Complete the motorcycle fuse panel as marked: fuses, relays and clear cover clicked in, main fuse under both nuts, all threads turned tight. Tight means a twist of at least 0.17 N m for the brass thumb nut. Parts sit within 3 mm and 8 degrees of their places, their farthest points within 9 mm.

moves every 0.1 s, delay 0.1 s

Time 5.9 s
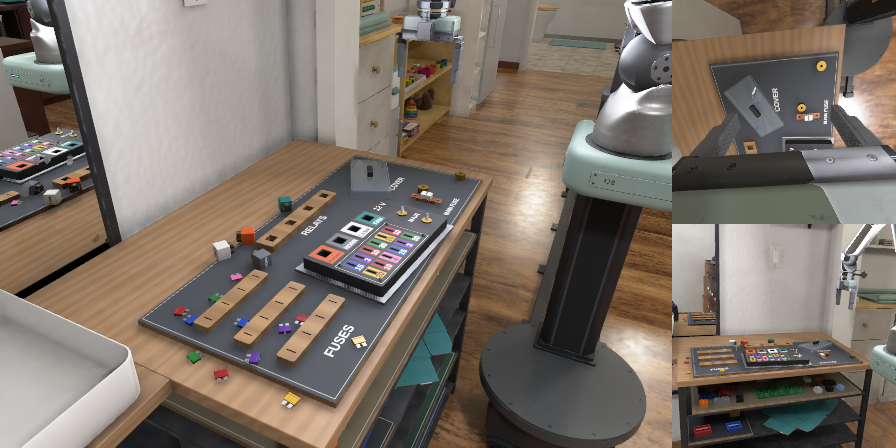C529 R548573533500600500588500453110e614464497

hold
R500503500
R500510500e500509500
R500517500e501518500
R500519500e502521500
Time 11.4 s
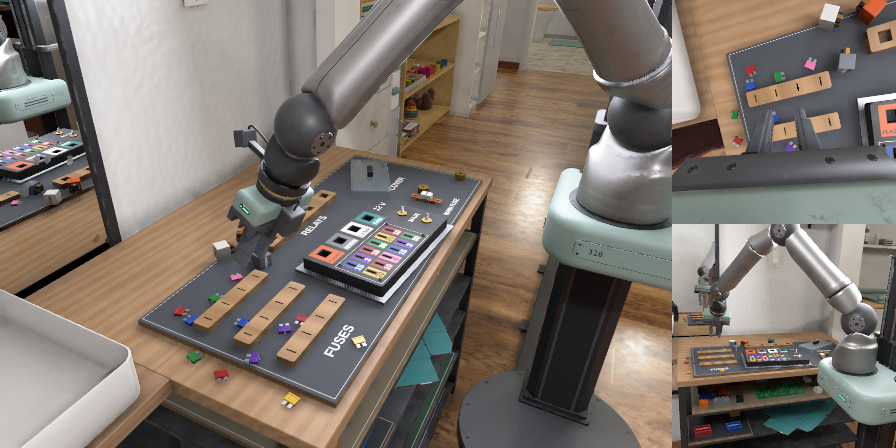C529 R463611402460590516554510583025e553501410

R491529488508486502500
R495520494507489502500
R499513499505492501500
R501506500502496501500
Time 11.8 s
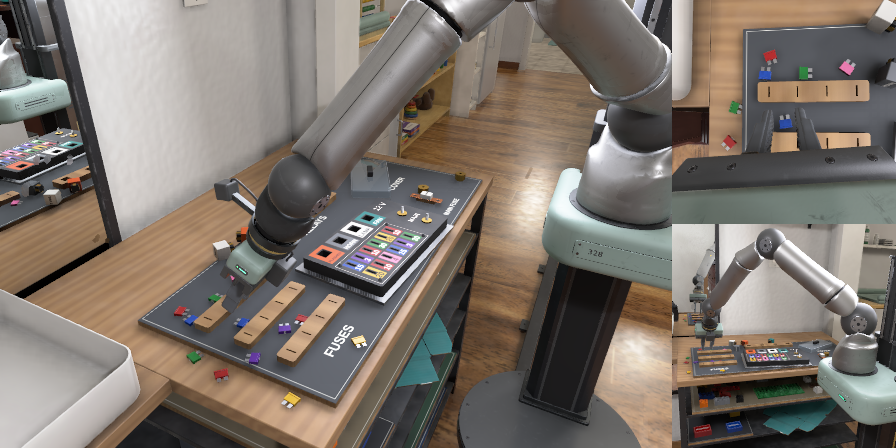C529 R460622398454587518537501593025e550508403

hold
R500500500500500500500
hold
R500501500
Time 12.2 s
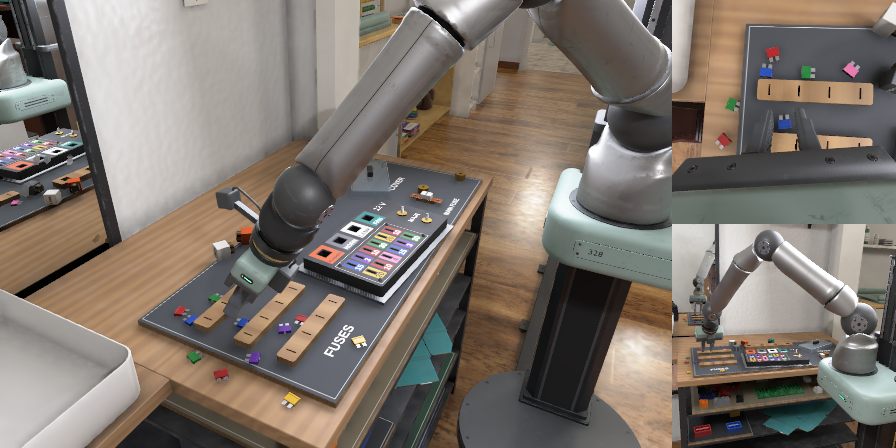C529 R460623398453587518535500594025e550508402

R500506500
R498512500
R498513500
R500511500
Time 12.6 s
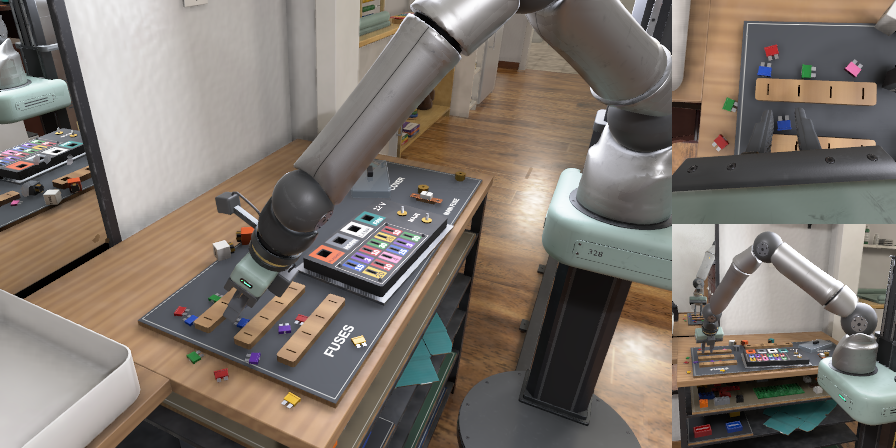C529 R459626398453587518535500594025e548511401

R500509500
R500506500
R500503500
hold
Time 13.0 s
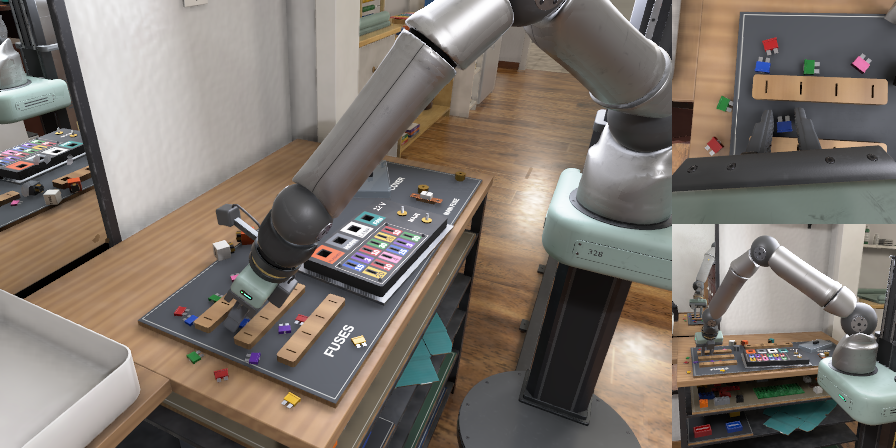C529 R459629398453587517535500594025e548513400

hold
R500503500500500500475
hold
hold
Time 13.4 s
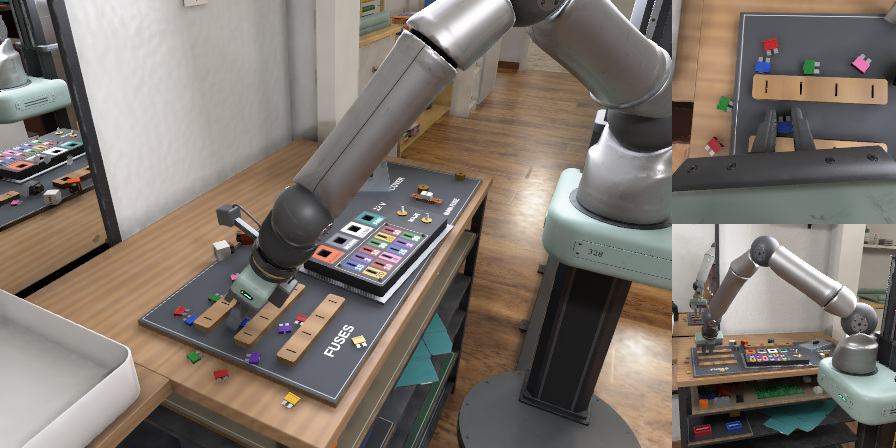C529 R459629398453586518535500594017e548513400

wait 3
R500496500500503499500
R499489501500507499500
R495485507499510500500
R490486514499511499500
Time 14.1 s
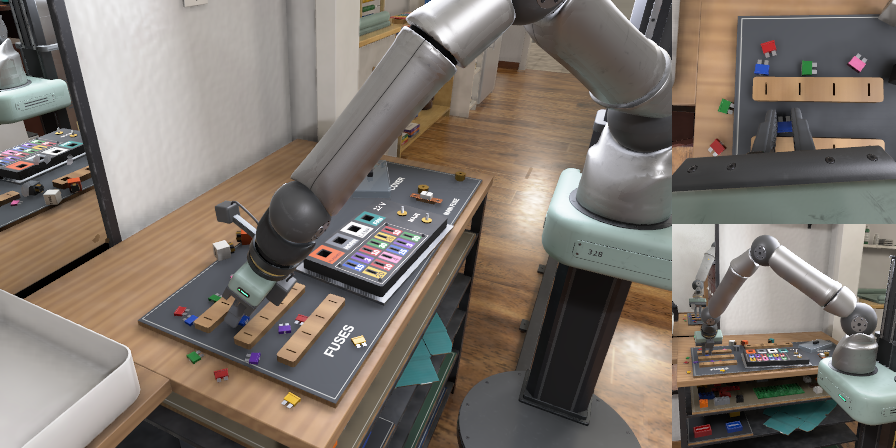C529 R459626398455587521542500591017e548511401

R481492525500512499500
R474497534500512500500
R472500538500512500500
R473501537500513500500
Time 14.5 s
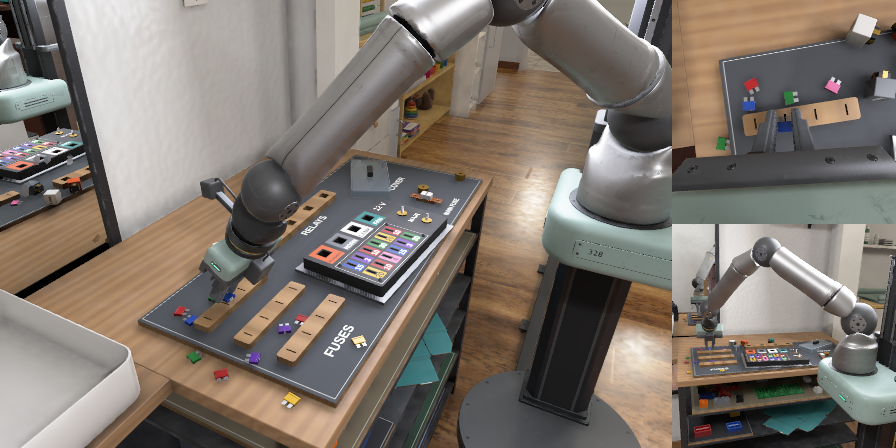C529 R450623411460587528558500582017e541516409

R479506528501512501500
R486510518501512502500
R493511508501509501500
R498510503501506501500
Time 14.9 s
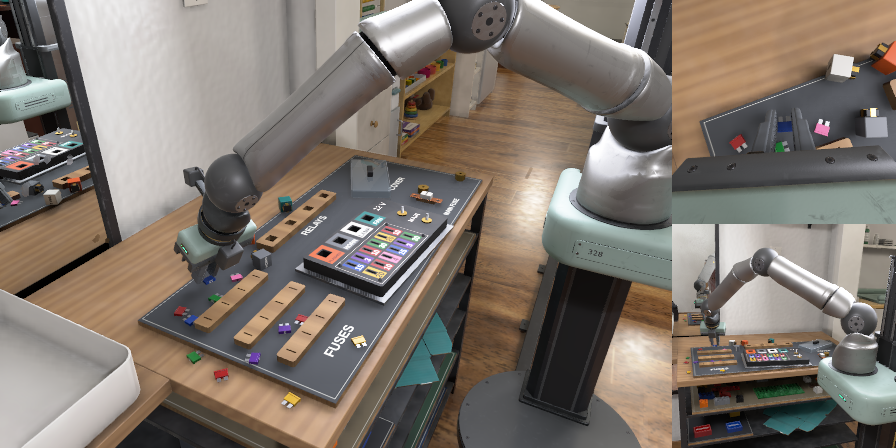C529 R442626422465587536572500570017e536525411

R500508500
R500505499500501500500
hold
hold
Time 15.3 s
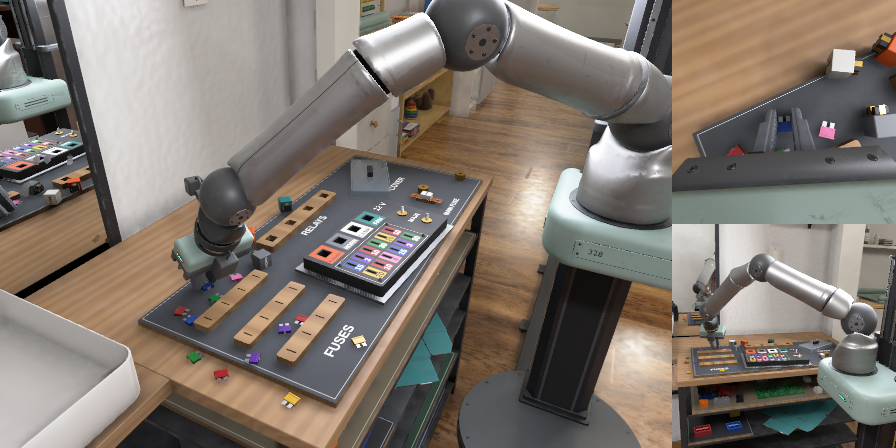C529 R442629422467586538575500566017e535527410

hold
R500501500500500500510
R500501500500500500509
hold
hold
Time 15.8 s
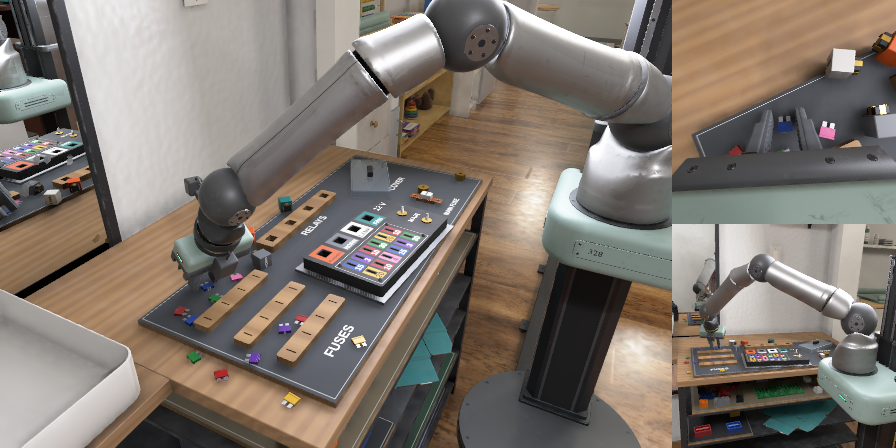C529 R442629422467586538575500567026e535527410

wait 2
R500499500503500503500
R501497500507500506500
R502495498510500509500
R502495498512500511500e518510457
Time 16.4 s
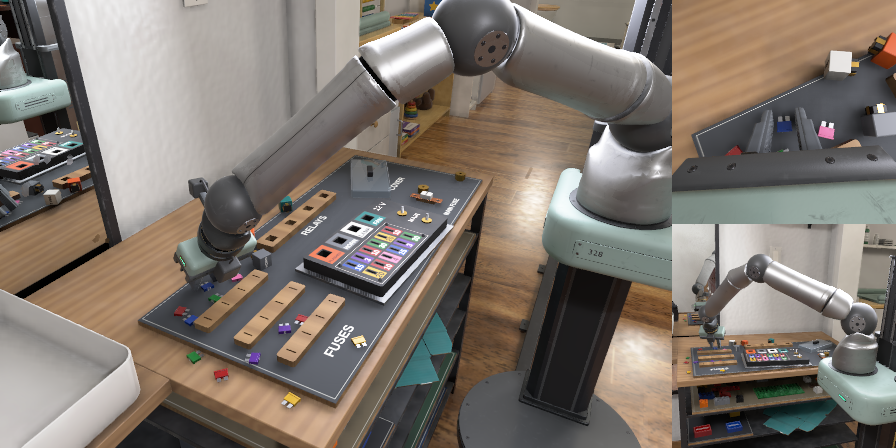C529 R442628422460579545575500566026e539528401

R503497496513500512500
R504499494514500512500
R504500495512500511500
R503500497510500509500
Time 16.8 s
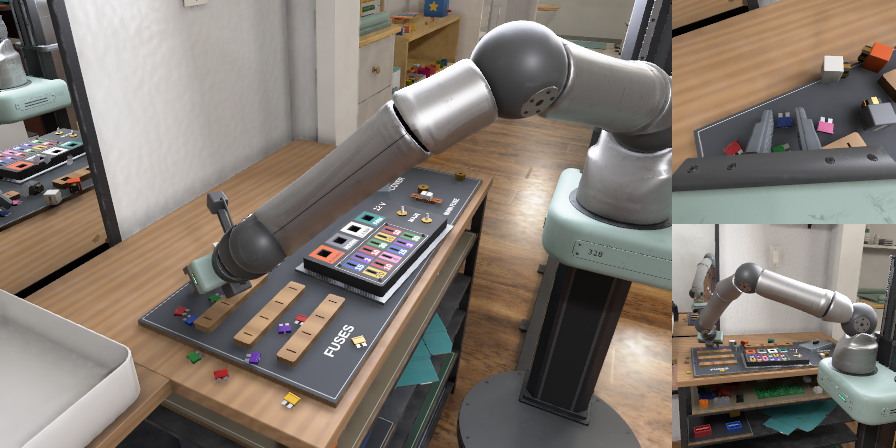C529 R444628420447561559575500567026e547537382

R501500499
R500501499502500501500
R500500501
hold
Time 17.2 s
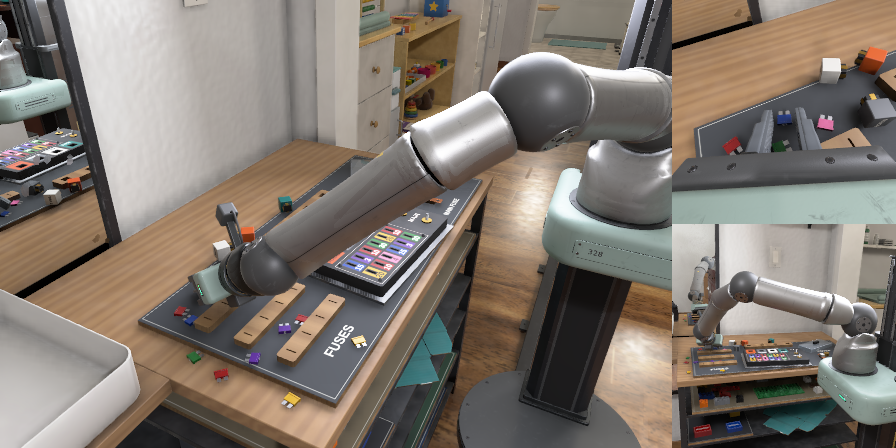C529 R444628419445556562575500567026e549541378

R500500500
R500503500
R500505499
hold
hold
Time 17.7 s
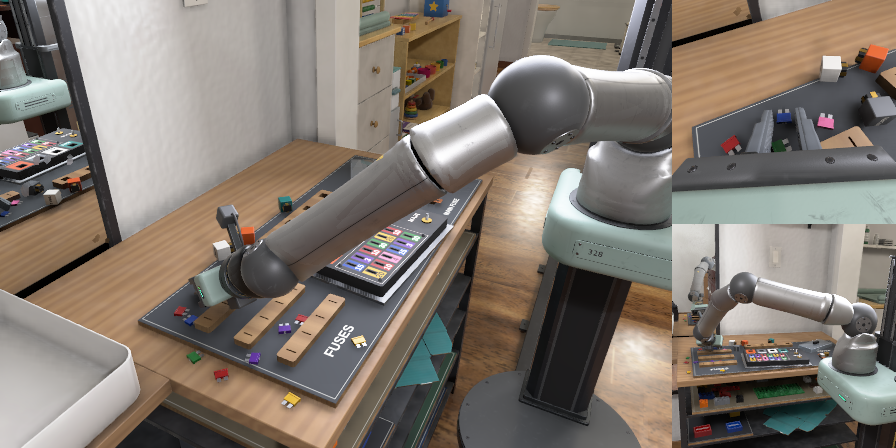C529 R444628419445556562575500567026e549542378

R501501500500500500474
hold
R500501500
hold
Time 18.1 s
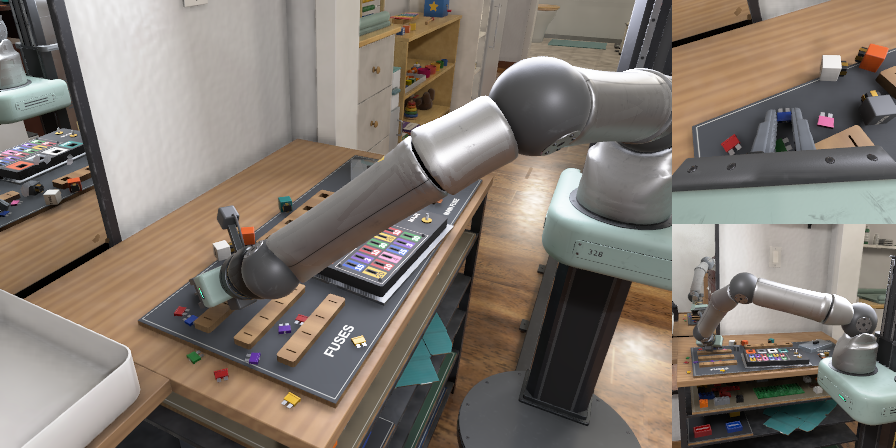C529 R444628419445556562575500567017e549542378

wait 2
R500495500495501501500
R500487500490503502500
R503478502486504502500
R507473501484505502500
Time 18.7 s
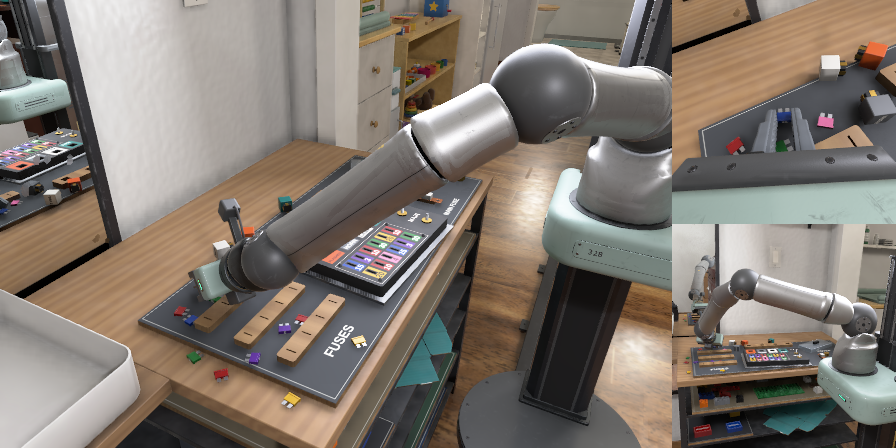C529 R445625419445560558576508564017e549533381

R512471502483505502500
R516474502483506502500
R520481504483507502500
R523489503483506501500
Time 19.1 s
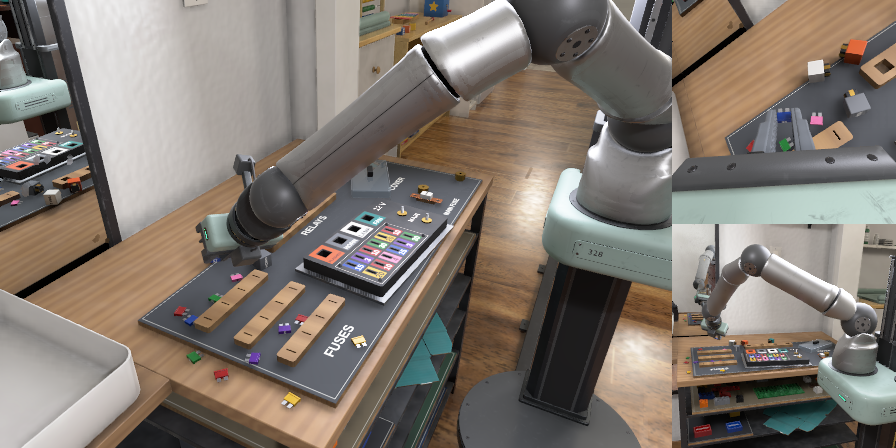C529 R450613420447572545581527553017e554514390

R524494503483506501500
R524497504482507500500
R525499504483508500500
R524500504483508500500
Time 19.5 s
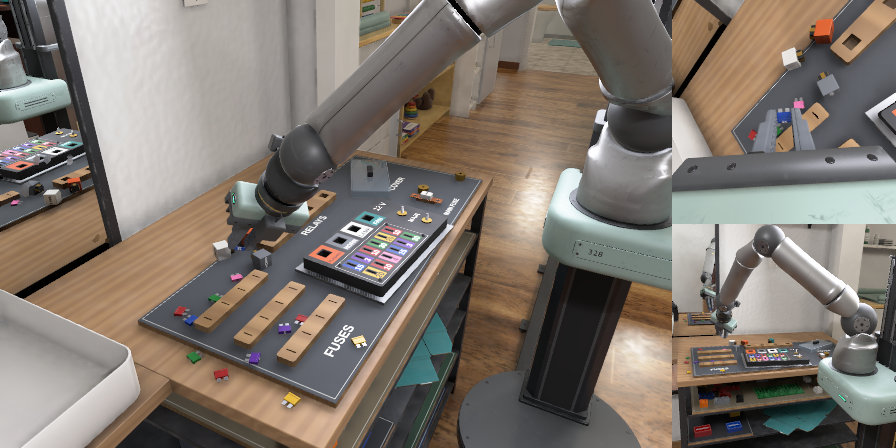C529 R461610422449581530585540535017e558501400

R524500503483507499500
R524500504483507498500
R525500503484508498500
R525501504484508498500
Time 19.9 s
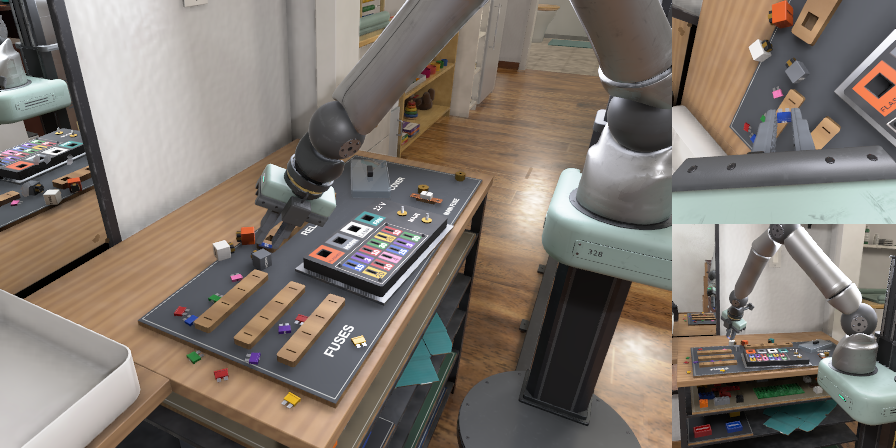C529 R472610423453587514588545513017e561491415

R524501504483508497500
R524500504483508496500
R524500503484508496500
R524500503484508496500
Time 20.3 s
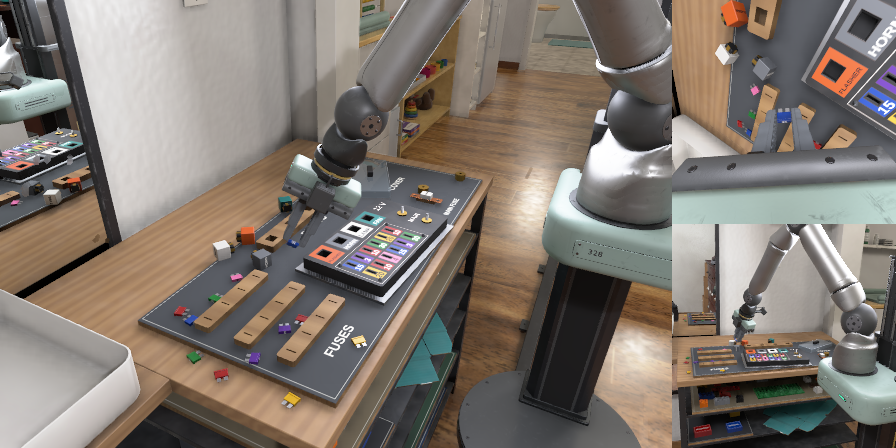C529 R485611425458591495590542488017e563485435

R524500504484508495500
R524500504484508495500
R524501503484508495500
R524501503484508494500
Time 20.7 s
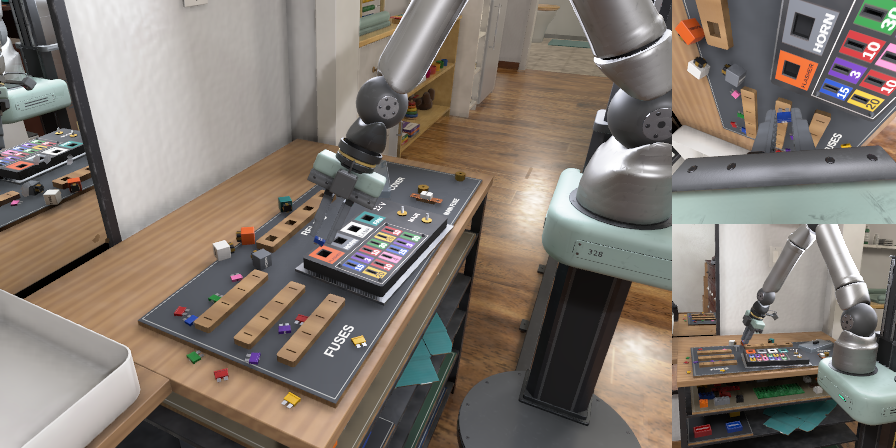C529 R494610426462590481590532470017e567484457

R521503503484508493500
R518506503484508493500
R513511502484508493500
R508516502485507493500
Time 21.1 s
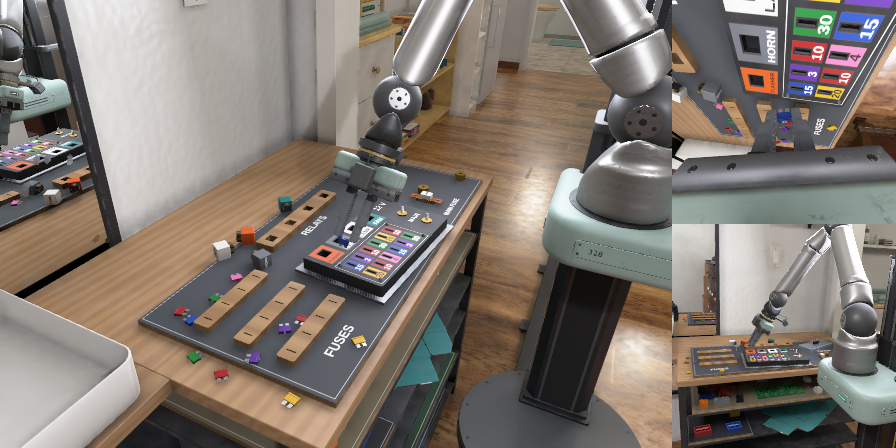C529 R503612427467587464587514453017e570491479

R504516501489506494500
R501512500493504496500
R500507500496502498500
hold
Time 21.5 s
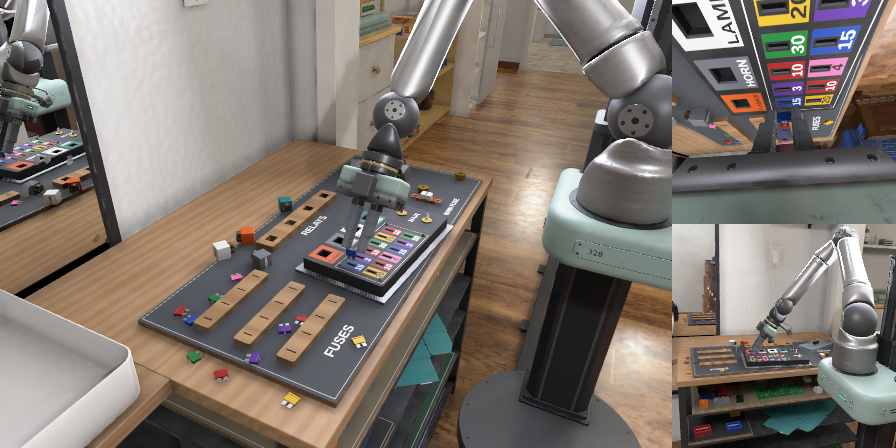C529 R504618427470583453584499445017e568500490

hold
hold
hold
hold
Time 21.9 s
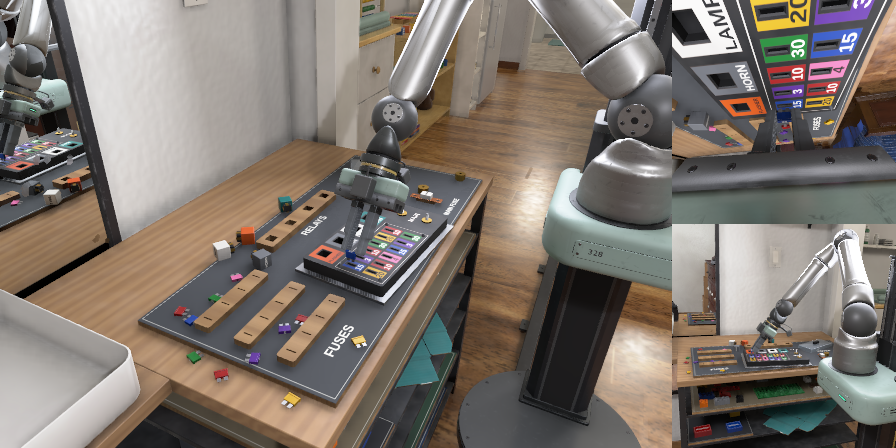C529 R504618427470583453584499445017e568500490

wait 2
R501500501
hold
R500500500
hold
R500501499
R500503498
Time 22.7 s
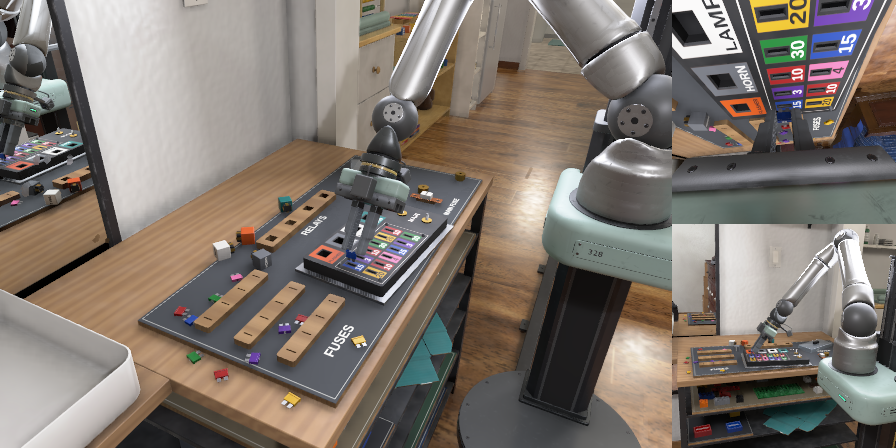C529 R505619427470583453584499445017e568500490

R500505498
R500505499
R500506500
R500508500
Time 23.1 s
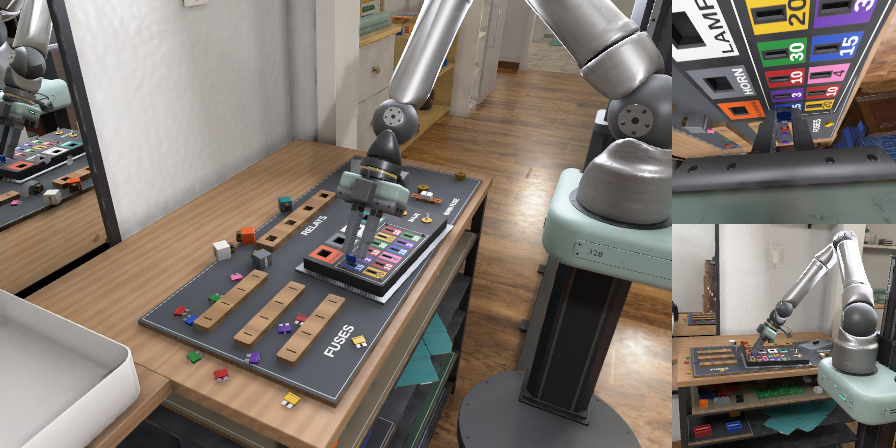C529 R505620427470583452584499445017e566501491

R500510500
R500513500
R500514500
hold
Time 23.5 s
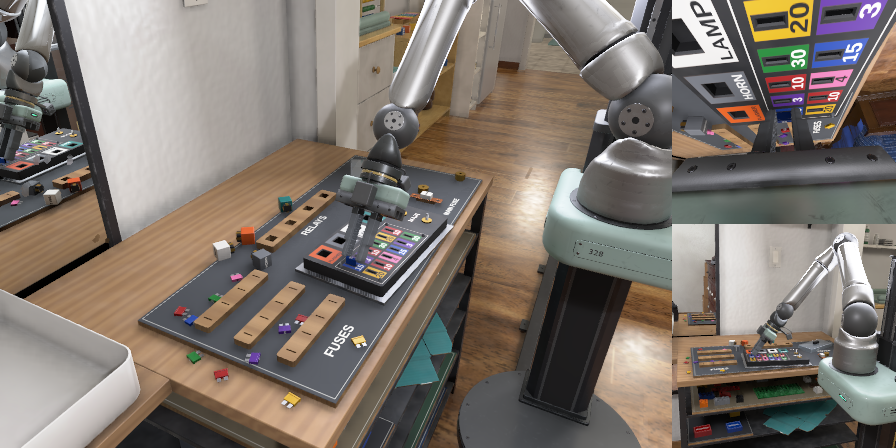C529 R504621427469582451584499445017e566504493

R500507500
R500502500
R501499500
hold
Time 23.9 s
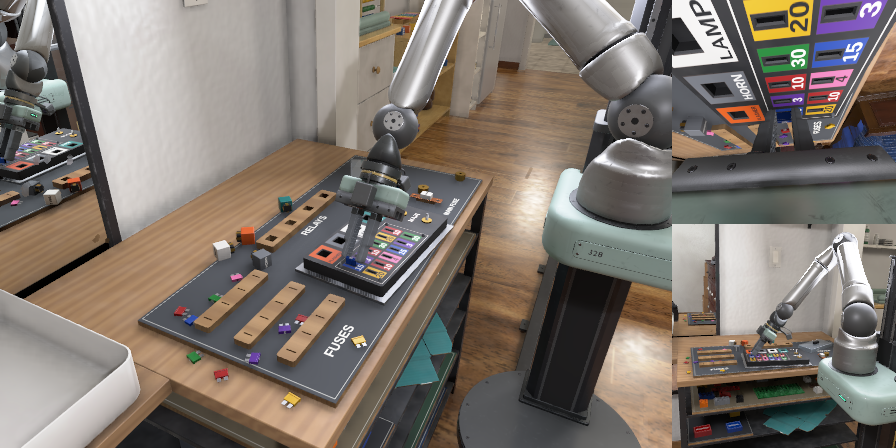C529 R504621427470583453583499445017e566502491

hold
R501499500500500499510
R501499500500500499509
hold
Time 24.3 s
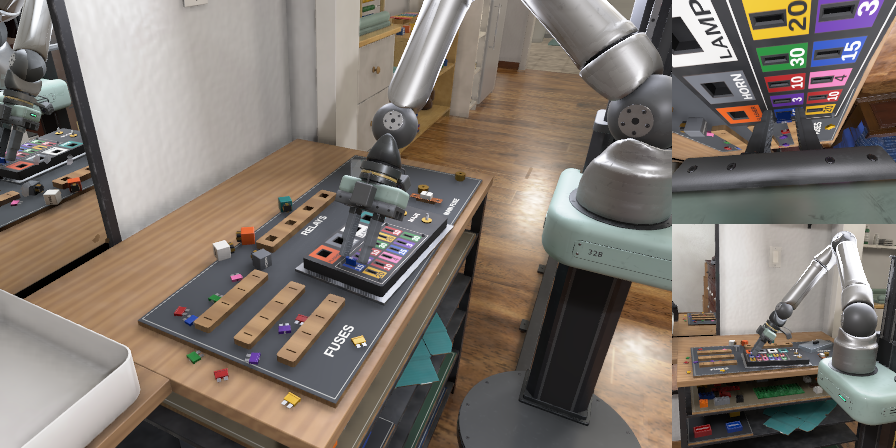C529 R505621427470583453583499445026e566502490

hold
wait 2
R499493500503498500500
R499486499507495500500
R496483495509493499500
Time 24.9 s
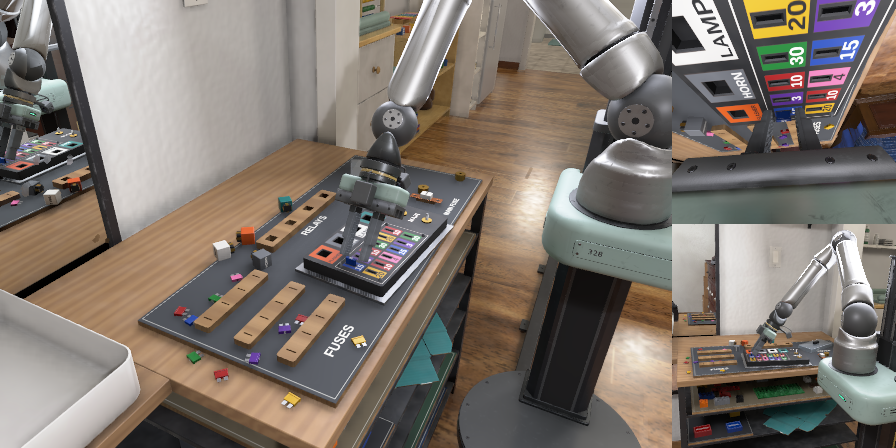C529 R504619427471585455585500447026e567497485

R491485491511492498506
R485491482512491498500
R480496475511491498500
R475499470511491497500
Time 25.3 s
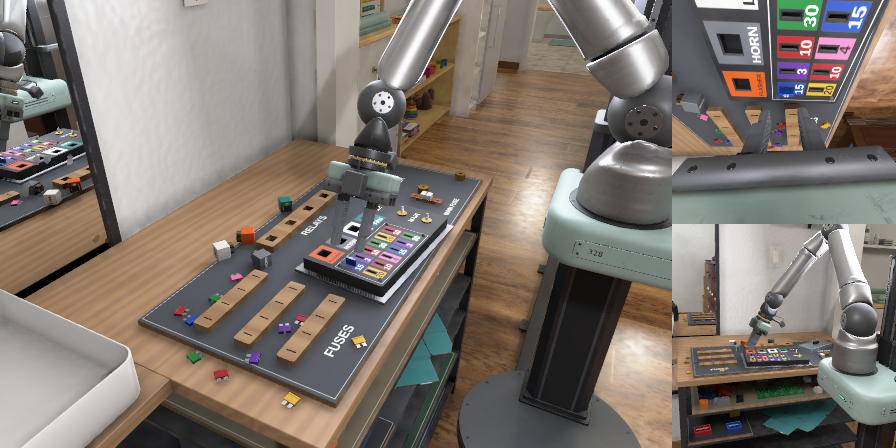C529 R500614421479592466591506459032e562490465

R471500465511491497500
R470501462511490497500
R471503464511490497500
R474508468511491497500
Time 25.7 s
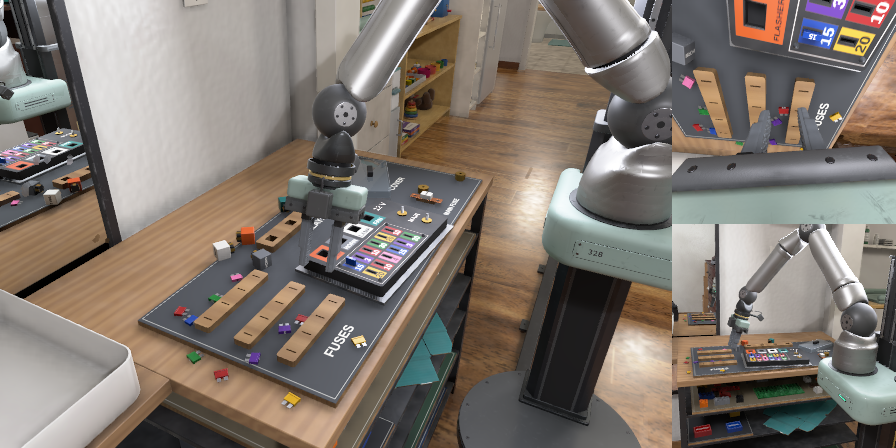C529 R487614406488597480596506474032e551495444

R478513472510491496500
R484518480510490496500
R489522487509490496500
R495519494507492496500
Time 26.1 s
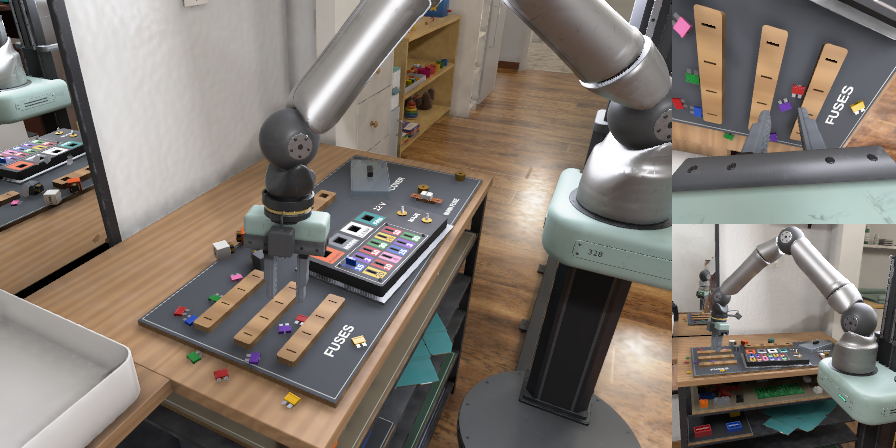C529 R478620395496600494599503489032e542507431

R499513498505491497500
R500506500503475499500
R500502500501456500500
R500500501500447500500
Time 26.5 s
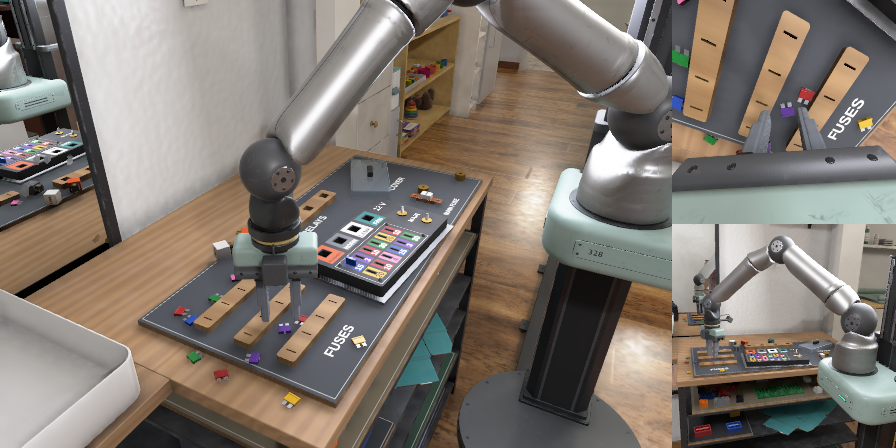C529 R477625394501600501595499531032e539512431

R500500500499446500500
R500500500499446500500
R500500500500450500500
R500500500500470500500
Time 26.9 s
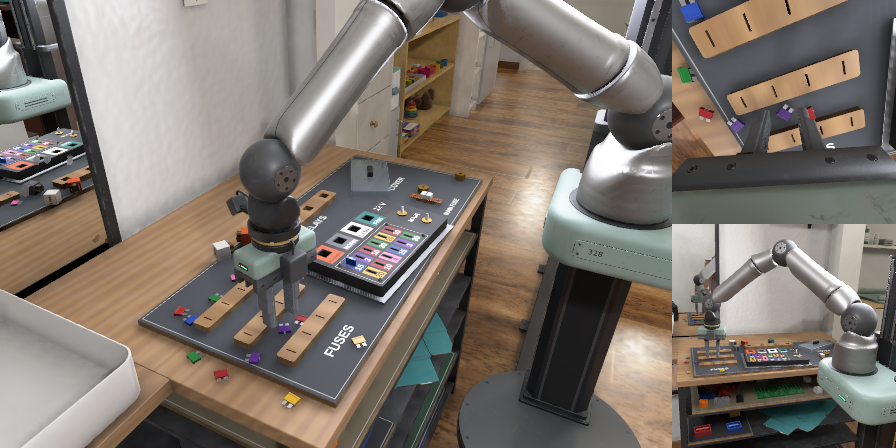C529 R477625394500600500551500586032e536514438

R500500500500490500500
hold
hold
R501505499
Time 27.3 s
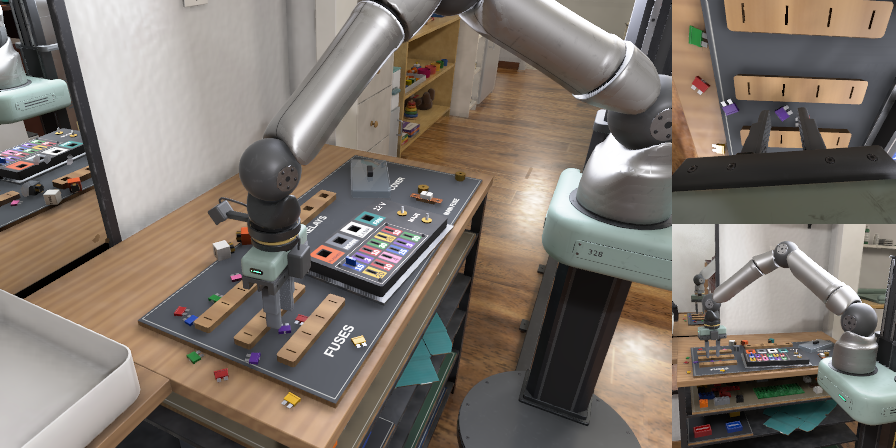C529 R477625394500600500535500594032e536515439

R501509499
R501511499
R500510500
R500508500
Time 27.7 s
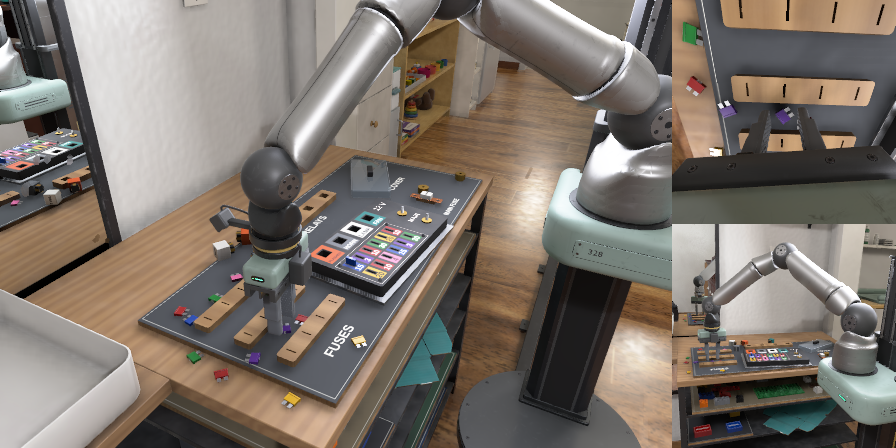C529 R477629394500600500535499594032e535517438

R499505500
R500503500
hold
hold
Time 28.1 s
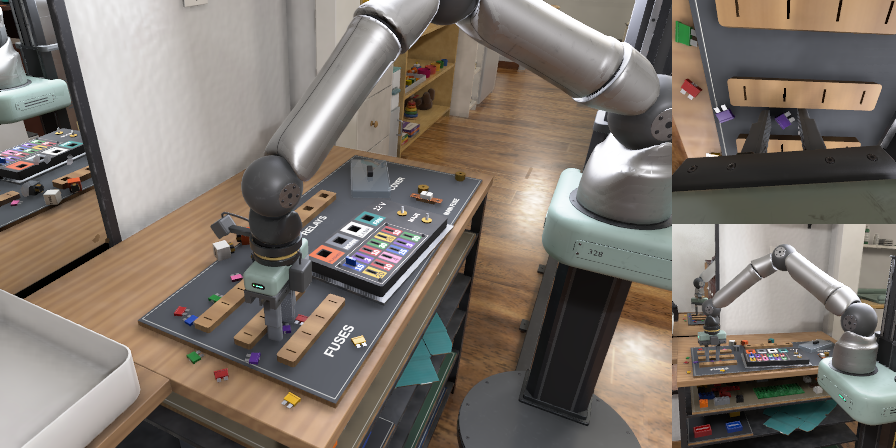C529 R477631394500600500535500594032e535518438

R500501500500500500497
hold
R500501500500500500497
hold
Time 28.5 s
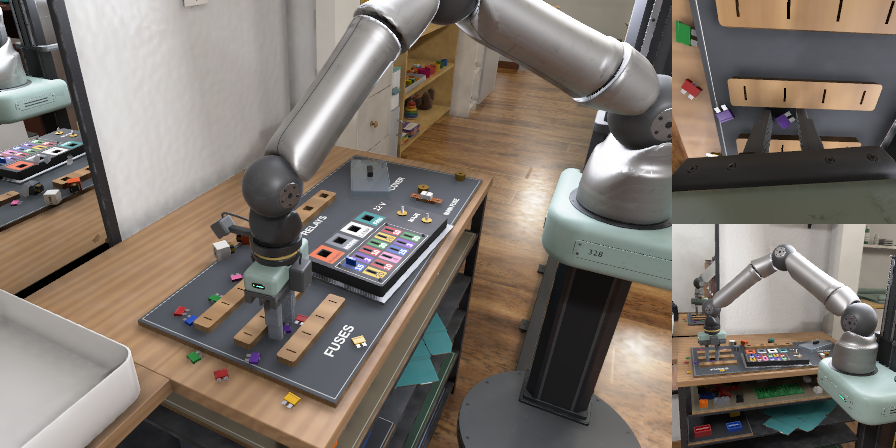C529 R477631394500600500535500594026e535518438

R500501500500500500497
hold
R500501500500500500497
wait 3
R500494500500503500500
